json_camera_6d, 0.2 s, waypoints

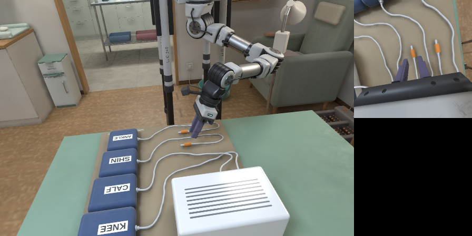R 60 50 812, -35 83 44, -13 -51 85, 25. Base. Camera 574, -6 -82 -57
{"arm": {"position": [0.060, 0.050, 0.812], "rotation": [-0.929, -0.238, -0.284, -0.130, -0.510, 0.850], "gripper": 0.025}, "base": [0.000, 0.000, 0.000]}

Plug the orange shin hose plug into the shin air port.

{"arm": {"position": [0.052, 0.070, 0.823], "rotation": [-0.929, -0.240, -0.281, -0.126, -0.511, 0.850], "gripper": 0.025}, "base": [0.000, 0.000, 0.000]}
